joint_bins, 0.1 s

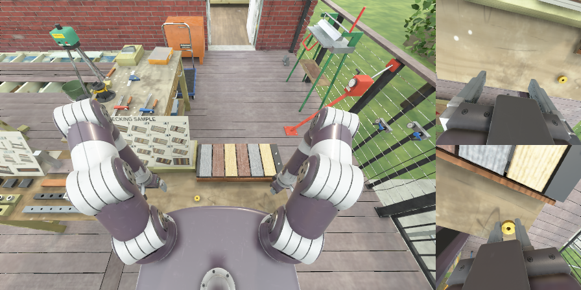R joints 26 34 43 110 1 -7 -59, 294 -302 74, 1 -1 -100, 54 -84 1, 29. L joints 30 31 34 120 -3 -5 -27, 284 314 115, 1 0 -100, 1 -100 0, 94. Torso joints 855. Base. Head 0 55. Camera 15 0 880, 57 0 -82, 0 -100 0

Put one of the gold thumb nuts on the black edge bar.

126 124 120 126 122 141 127 0 128 128 128 128 128 128 128 255 128 128 128 128 128 128
